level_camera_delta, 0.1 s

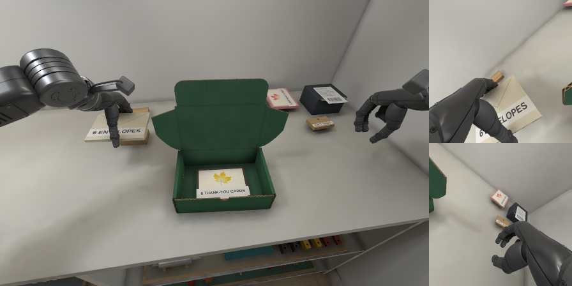R 373 303 341, 0 100 -5, -10 5 99, 25, tips 15 27 124, 24 67 125, 6 66 126, -10 40 66, -21 39 60. L -255 339 403, 0 100 1, 7 1 -100, 96, tips 15 17 121, 21 -108 122, 4 -105 125, -12 -105 122, -28 -102 103. Base. Head 0 36. Camera 1276, 0 71 71, 100 0 0

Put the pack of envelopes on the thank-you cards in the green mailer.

R500500500t500500500i500500500r500500500l500500500 L510496444500500500498t499485504i500509503m500502500r501504501l500500500 B500500500 E501500
